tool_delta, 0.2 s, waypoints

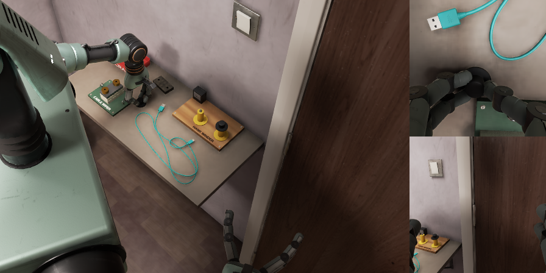R 140 860 391, 38 -7 92, 92 -4 -38, 126, tips 0 -75 146, 12 74 147, -12 74 147. L -193 1172 1001, 0 100 0, -67 0 -74, 11, tips 0 13 144, 12 -14 146, -12 -14 146. Base. Camera 1195, 2 81 59, 100 -2 0

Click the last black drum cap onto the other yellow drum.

L507497465500500505489t500478488i500518492m500519492 B500500500
